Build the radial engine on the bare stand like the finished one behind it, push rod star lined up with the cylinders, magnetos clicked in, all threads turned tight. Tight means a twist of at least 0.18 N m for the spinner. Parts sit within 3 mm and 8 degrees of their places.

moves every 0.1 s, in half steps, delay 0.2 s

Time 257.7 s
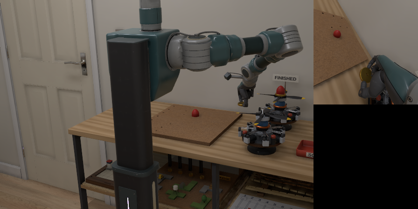C517 R593645694501600501497499600027t516518607i516576607m506545563r490542557l478542551e611556596

R512450367498484502500
R512448369498484502500
R512452371498486500500
R509458380498488500500
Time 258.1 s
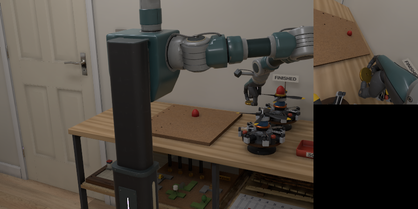C517 R595635667501600501487499599027t516518607i516576607m506545562r490542556l478542551e615554565

R508464392498490502500
R507476410498492502500
R507490428498494500500
R503506456498496500500
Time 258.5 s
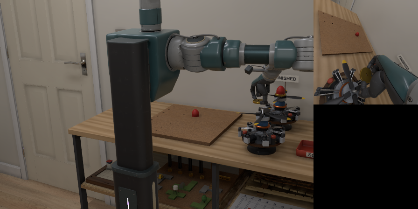C517 R598625640500600501477499597027t516518607i516576607m506545562r490542556l478542551e608558537

R502514480
R500512494
R498504498498500500500
R498500500
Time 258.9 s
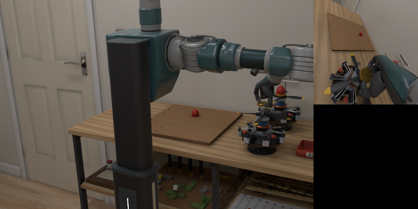C517 R600625630500600501474499597027t516518607i516576607m506545562r490542556l478542551e603561527

hold
R496500500
R494506502502500500500
R494512504502500502500
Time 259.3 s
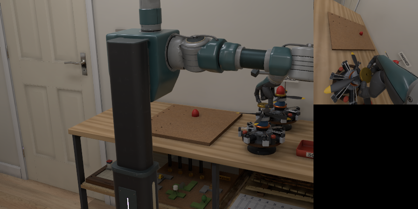C517 R600625630500600500474500597027t516518607i516576607m506545562r490542556l478542551e603561527

R496514504502500502500
R496512502
R496508500
R496506500
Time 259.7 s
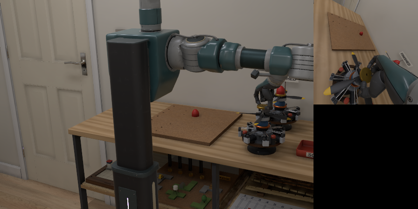C517 R600627630499600501474499597027t516518607i516576607m506545562r490542556l478542551e604561528

R496506500
R496506500
hold
hold
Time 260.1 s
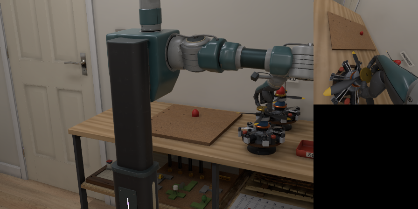C517 R599629630499600501474499597027t516518607i516576607m506545562r490542556l478542551e604561528

hold
hold
hold
Rt502506499r500501499
R498500500
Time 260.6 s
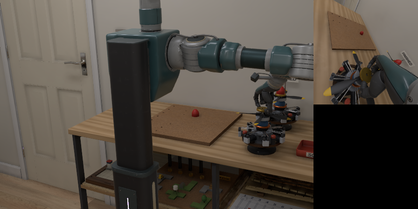C517 R599630630499600501474499597027t516518607i516576607m506545562r490542556l478542551e604561529

hold
hold
R496498500
R496500500t499507498
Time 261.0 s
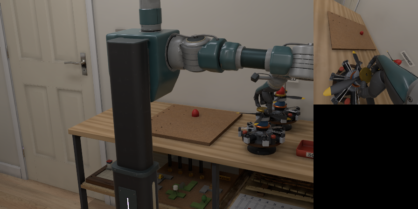C517 R600630630499600501474499597027t517518607i516576607m506545562r490543556l478542551e604561529

R496508500
R496514500
R496516500
R496512500
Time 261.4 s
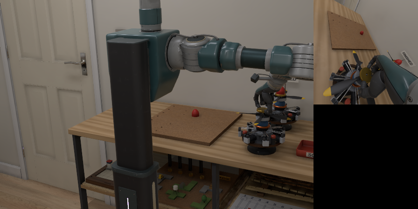C517 R600631630499600501474499597027t516519607i516576608m506545562r490543556l478542551e604561529

R496508500
hold
R496502500
hold
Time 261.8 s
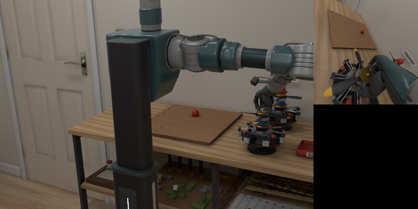C517 R599634630499600501474499597027t516519607i516576608m506545562r490543556l478542551e605561530

hold
R496500500t500505499i500495499
R496498500t500502500i500498500
Rt500499500i500501500
R496496500t499499500
R496494500t499498501i500502501
R498492500t500497502i500502503
R498484500t500497502i499503503
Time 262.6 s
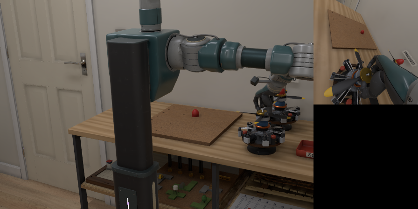C517 R599633630499600501474499597029t516517607i516578608m506545562r490543556l478542551e605561530

R498476500t500498502i499501502m500499502r500499502l500499501
R496470500m500499506r500498504l501498503
R496468500t500499500l501498505
R496478500m500500506r500499506
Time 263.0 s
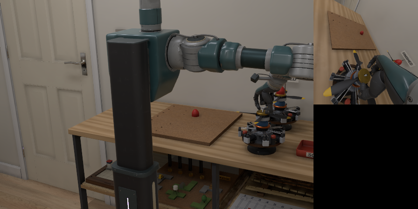C517 R599630631499600501474499597033t515514609i515581611m506544564r490542557l478541552e604561529

Ri500500499m500500506
Rm500500505r500499504l500500502
Rr500500502
Rr500500502
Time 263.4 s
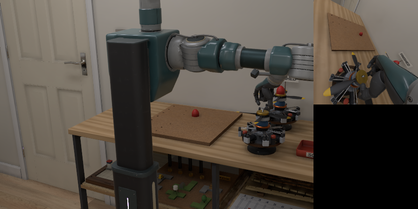C517 R599626631499600501474499597034t515513609i515580611m506543571r490541563l479539556e604561528

Rt500498504i500503505m500500505l500500501
Rt502492510i502511512m499505523
Rt500484514i504519514m499528544
Rt500479509i505517508m500552542l500500501
Rt501484503i506511501m501554524r500500501
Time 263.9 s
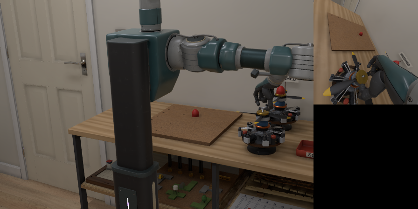C517 R599626631499600501474499597040t516510614i515586617m506543583r490540565l478539558e604561528

Rt500493500i505505499m501532506
Rt499497499m501516500l501500501
Rt498498500
hold
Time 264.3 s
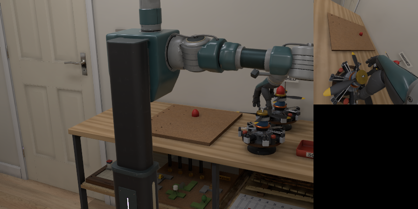C517 R599627631499600501474499597096t517489623i522605624m506600625r490540566l478539559e604561528

hold
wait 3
R496486504t500511501i500490501m500494500
R491474511t500516501i500485501m500488500
R477470532500502500500t500515501i500486501m500487501
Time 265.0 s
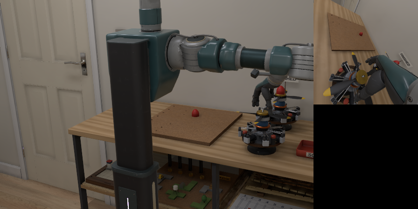C517 R599627631499600501474499597096t515488623i524606624m506607625r490540566l479539560e604561528

R466476556500504500500t500513500i500488500m500487500
R452490583500506498500t500506500i500495500m500488500
R440508602500508498500t500505500i500496500m500495500e542470609
R431522611500510500500t500501500i500499500e540470631
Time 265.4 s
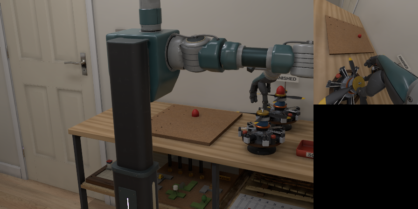C517 R596622636499600501476499597070t515505624i524588626m506592625r490540566l479539560e606559533

R431526615502512500500t500508500i500496500m500498500r500500499l500500499e527478646
R429530615502514498500t500501500i500499500l500499500e517494646
R429528615502514498500t500506500i500497500m500496500l500500499e503506647
R429528615500514500500t500497500i500501500m500499500l500500501e491516644
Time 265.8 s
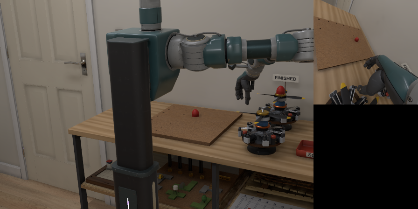C517 R583625658499600500482500598059t515511624i524584625m506586625r490540566l479539559e614553560

R431530615500514500500e477522643
R431530615502514498500i500501500e465528638
R431530613502514498500
R431530613502514498500
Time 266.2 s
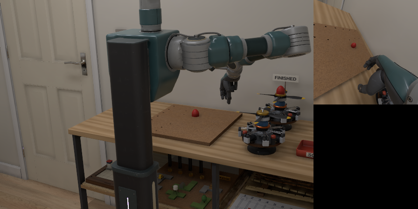C517 R570631682499600500491500600057t515512624i524583625m506583625r490540566l479539560e612556591

R433530613500512500500e435532615
R431532613500512500500e421532614
R433532613500512498500e412534606
R440536602502510498500e413538588
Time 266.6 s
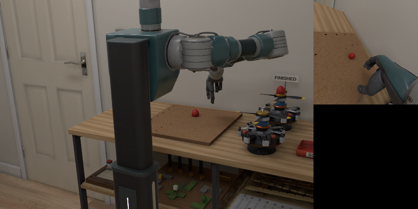C517 R555638705500600500500500600058t515510624i524583625m506583625r490540566l479539560e601562617

R449544584502508498500e416540572
R467550560502508500500
R479550537
R493544515
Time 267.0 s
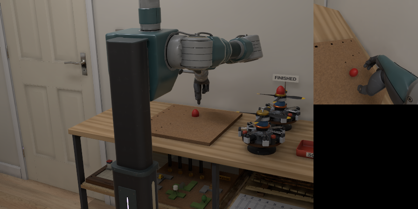C517 R543645727500600499507501600058t515510624i524583625m506583625r490540566l479539560e583569636

R498530504
R502514498
hold
hold
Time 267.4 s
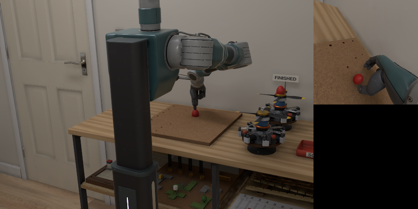C517 R540654732499600500509500600058t515510624i524583625m506583625r490540566l479539560e576575639

R498500500
hold
hold
R496516496500502500500t500503500i500497500m500497500
R494532496t500506500i500495500m500495500
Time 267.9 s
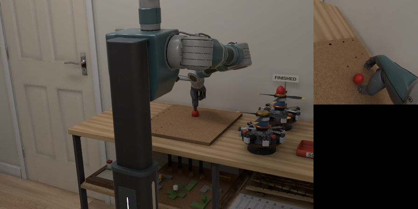C517 R540655732500600500509500600058t515510624i524583625m506583625r490540566l479539560e576576639

R494538496i500495500m500495500
R496530498502500500500t500505500i500495500m500495500
R498520498t500504500i500495500m500495500
R498514498t500504500i500495500m500495500
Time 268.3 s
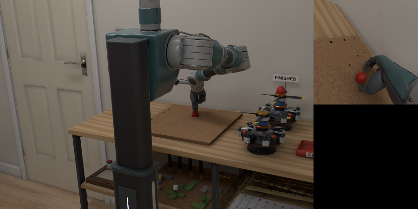C517 R540660732499600500510500599049t515515624i524579625m506579625r490540566l479539560e575579639

Rt500504500i500495500m500495500
R498504500t500504500i500495500m500495500
Rt500504500i500495500m500495500
Rt500501500i500495500m500495500
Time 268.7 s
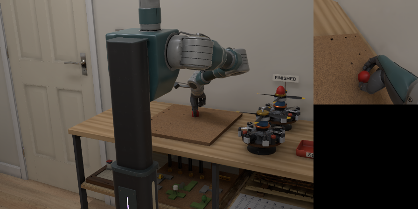C517 R540663732499600501510499599038t515520624i524573625m506573625r490540566l479539560e574582639

Rt500499500i500495500m500500499
Rt500504499i500498499m500498499
Rt501512498i500497499m500496499r500500499l500500498
Rt501515497i499496498m500494498r500500497l501500497
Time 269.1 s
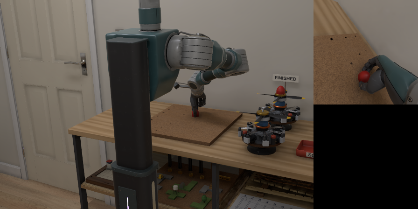C517 R540663732499600501510499599034t515520625i524567626m506569626r490540566l479539560e574582639

Rt501513498i499495499
R498500496i499494499m500493498r500500497l501500497
Rr500500497
Rl500500498
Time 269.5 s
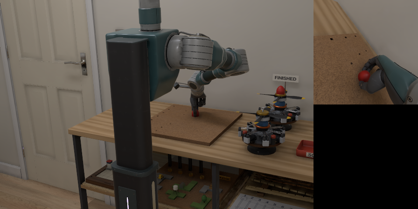C517 R540663732499600501510499599031t515522624i524568625m506569625r490540563l479539557e574582639

Rr500500497l500500498
hold
R498492500r499501497l500501498e500490502
R498480498e504482504
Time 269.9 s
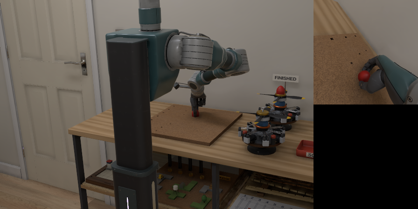C517 R540663731499600501510499599031t515522624i524567625m506569625r491540559l479539554e574582639

R503462490
R512446473r500501499l500501498
R528436450
R542438423
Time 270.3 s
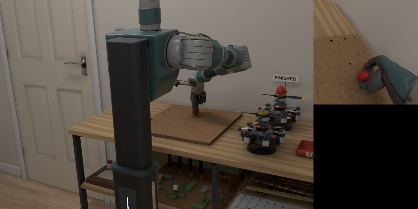C517 R541659730499600501510499599031t515522624i524567625m506569625r490541557l479540553e576579639

R554444402t501514497i499494498m500493498r500501499l500501500e586454428
R561450390t501516496i499493498m500492497l500501500e587454412
R565454387498500500500t501518496i499492498m500491497r500501499e580458404
R565458385e572464393
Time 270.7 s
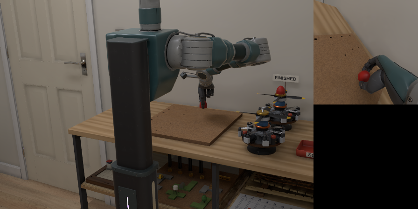C517 R550646714499600502510499599031t515522624i524567625m506569625r490542556l478541551e592570628

R563456384t501517496e565464383
R563458382e556464376
R565458383
R565458383
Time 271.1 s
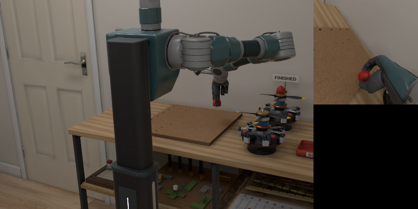C517 R564637691499600502510499599030t515523624i524567625m506569625r490543556l478542551e607562606

R565458383496500500500
R563458382
R563458384
R565458385
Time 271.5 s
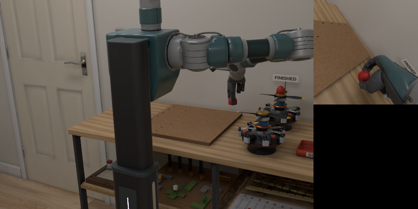C517 R576630670500600501510499599030t515523624i524567625m506569625r490543556l478542551e615556577

R563460388
R556464396
R547476411
R540488429
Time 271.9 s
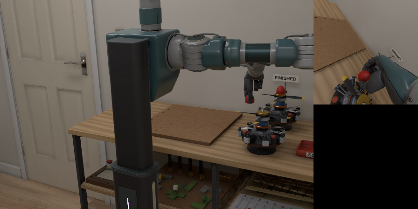C517 R591620644500600501510499599030t515523624i524567625m506569625r490543556l478542551e611557545

R528502452
R514512475498500498500
R503514492
hold
